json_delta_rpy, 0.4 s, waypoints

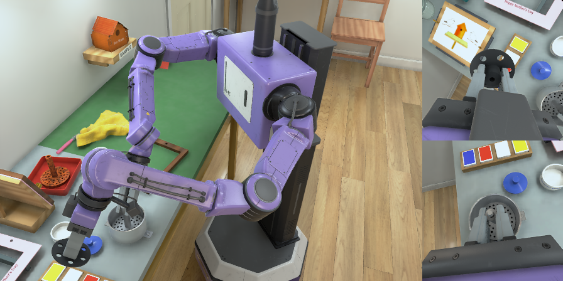R 563 203 83, 46 48 -75, 72 -69 0, 17. L 697 351 182, 49 8 -87, -34 -90 -28, 29. Base. Camera 621 914 877, -31 -71 -63, -92 40 1

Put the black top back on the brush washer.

{"right": {"position": {"x": -0.1, "y": 0.0, "z": -2.2}, "grip": 0.53}, "left": {"position": {"x": -0.1, "y": 0.0, "z": 0.1}, "grip": 0.00}}
